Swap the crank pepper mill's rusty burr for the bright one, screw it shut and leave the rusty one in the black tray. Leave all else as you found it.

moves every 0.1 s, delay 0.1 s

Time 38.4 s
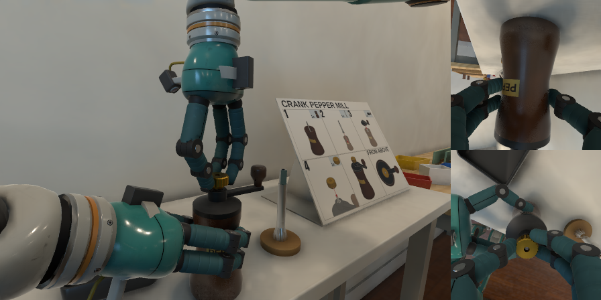C510 R497521314500600500539500592016t500482645i512513645m488517646e569453328 L496539314558541571423500564047t500531645i512469646m488466646e411513218

R503500499500441499500
R502501500499440499500
R502501500499440499500e502503501
R503500500500440499500
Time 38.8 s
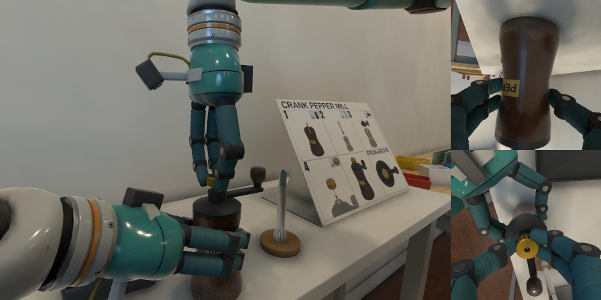C510 R497521313500600500452500588016t500482644i512513645m488518646e570455329 L496539314558541571423500563047t500531645i512469646m488467646e411513218

R503500501500441499500
R502498501500445499500t500514495m500485495e502500500
R502488501500466500500
R501478502500488500500
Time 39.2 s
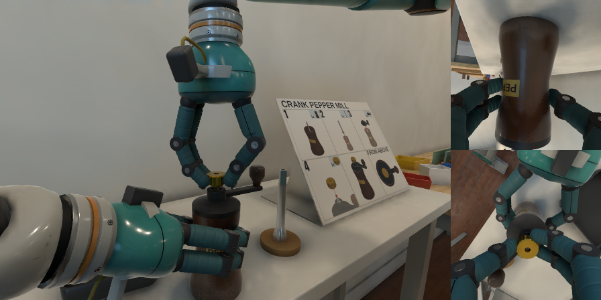C510 R497520313500600500403500524016t500483644i512513645m488518647e570456329 L496539314558541570423501563047t500531645i512469646m488467646e411512219

R500480508500501500500
R498491516500506499500t500511495i500493497m500487495
R495508529500511499500t500509497i500495499m500489496
R493523540500516500500
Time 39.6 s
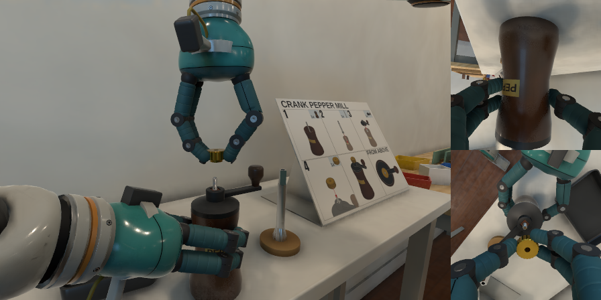C510 R497514319500600500403500526016t500482645i512513645m488518646e571454328 L495539314558541570423501563047t500531645i512469646m488467646e410512219

R493536544500518500500t500510496i500495498m500488496
R493544541500519500500t500512495i500493497m500487495
R495552535501520500500t500513494m500486495e490520505
R496555528501519501500t500514494i500492497e490521504
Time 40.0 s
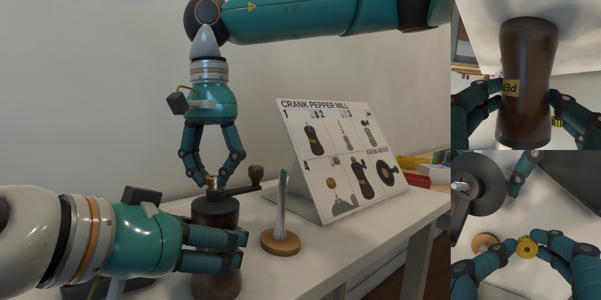C510 R494531336501600499414501551016t500482645i512513645m488518646e568461330 L495539314558541570422501563047t500531645i512469646m488467646e410512218

R497550518501517501500m500485494e491521504
R498543509501513500500
R499532503501508500500
R499519501
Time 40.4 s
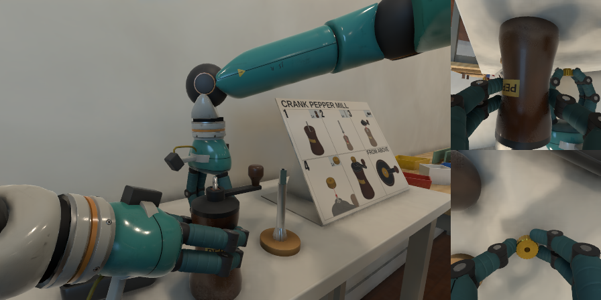C510 R493551343501600500428501569016t500482645i512513645m488518646e563470332 L495539314558541570422501563047t500531645i512469646m488467646e410512218

R500510500t500512496i500494498m500487496
Rt500509497i500496499m500489497
hold
Rm500489496
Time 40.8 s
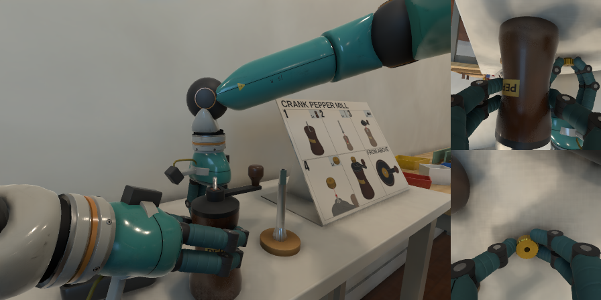C510 R493555343500600500429500570017t500482645i512513646m488518647e563473332 L495539314558541571422501563047t500531645i512469646m488467646e410512218

Rt500507498i500497499m500492497
R500500500500501500500t500502499i500499499m500497499
R500500500500503500500t500499500i500501500m500501500
R500500500500503500500t500498500i500502500m500502500
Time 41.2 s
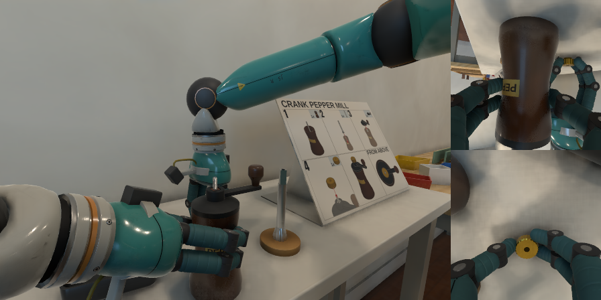C510 R493555343500600500430500571018t500481645i512513646m488519647e563473332 L495539314558541571422501563047t500531645i512469646m488467646e410512218

R499497500t500497500i500504500m500503500
R500488499t500496500i500505500m500504500
R500476498t500493500i500511501m500507500
R501464495500501500500t500495500
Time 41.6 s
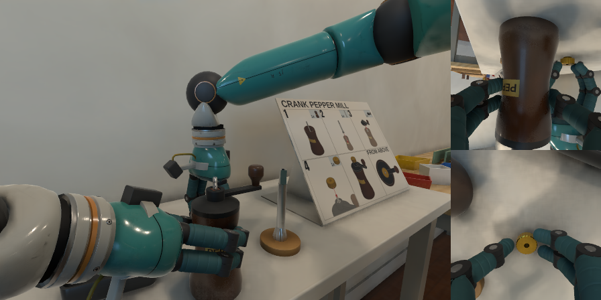C510 R493551343500600500431500572026t500477645i512518646m488522647e563472332 L495539314558541571422501563047t500531645i512469646m488467646e410512218

R501456490
R503452482t500499500
R504452474t500499500i500502500e509476495
R504455469e508476494
